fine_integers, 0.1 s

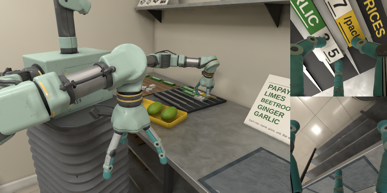R 440 -109 188, 0 0 -100, 0 100 0, 142, tips 0 -82 147, 71 41 147, -71 41 147. L 245 786 48, -20 24 -95, 34 93 16, 53, tips 0 34 147, 30 -17 146, -30 -17 146. Base. Camera 749 -432 523, -59 72 -36, 77 63 0
43961,-10938,18850,-20,-31397,-9,14210,0,-8184,14667,7071,4081,14674,-7070,4080,14674,24522,78559,4795,-4726,-28445,-3016,5293,0,3450,14665,2961,-1705,14626,-3015,-1723,14639,0,0,0

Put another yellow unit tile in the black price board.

43983,-10967,18841,-24,-31391,-5,14210,0,-8180,14669,7068,4079,14675,-7068,4078,14675,24669,78426,5361,-4742,-28447,-2872,5269,0,3474,14671,2972,-1703,14620,-3011,-1792,14630,2,0,5
